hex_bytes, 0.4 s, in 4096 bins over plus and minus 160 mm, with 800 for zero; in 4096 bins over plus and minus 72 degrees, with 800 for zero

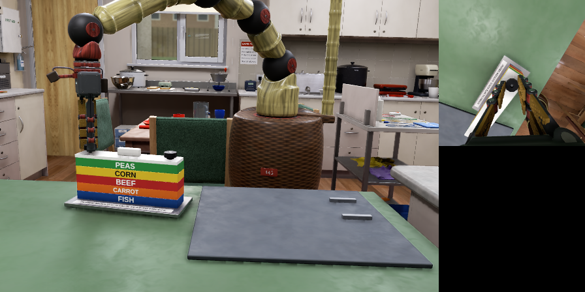R -328 204 1000, 0 100 -1, -42 1 91, 29. Base. Camera 363, 1 20 98, 100 -3 0

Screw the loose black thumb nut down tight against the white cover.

8008077FF802805CC6DC4800800800
